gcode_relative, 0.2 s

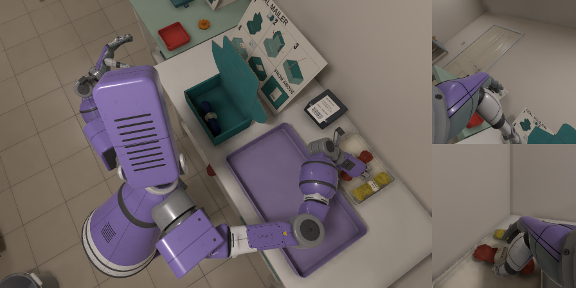R 727 -352 61, 62 -15 -77, 3 -98 21, 56, tips 15 11 124, 21 82 125, 4 83 126, -13 83 121. L 288 492 214, 86 -51 2, -48 -81 -33, 96, tips 15 12 123, 21 -106 124, 4 -106 125, -13 -107 122. Base. Camera 141 -205 1004, 21 25 -95, 78 -62 0

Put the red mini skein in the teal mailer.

T1 G91 G1 X5.2 Y-3.3 Z-14.9 A0.0 B0.1 C-0.4 S56.8
